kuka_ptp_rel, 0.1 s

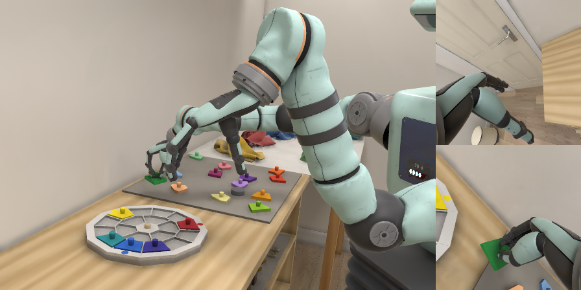R joints 14 78 -6 80 72 -69 63, 479 -638 89, 0 -1 -100, 75 -66 0, 5, tips 13 30 104, 21 47 105, 5 49 105. L joints 78 -10 11 89 53 -161 80, 575 52 327, 0 0 -100, -100 0 0, 81, tips 13 10 103, 18 -89 104, 3 -89 105. Torso joints 236. Base. Camera 773 586 504, -36 -90 -24, -93 35 8

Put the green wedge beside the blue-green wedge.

R: PTP_REL {A1 6.41, A2 -3.46, A3 -3.07, A4 -2.72, A5 -2.54, A6 -3.81, A7 3.33}
R: GRIP(0.0)
L: PTP_REL {A1 0.00, A2 -0.05, A3 0.04, A4 0.06, A5 -0.01, A6 -0.08, A7 0.01}
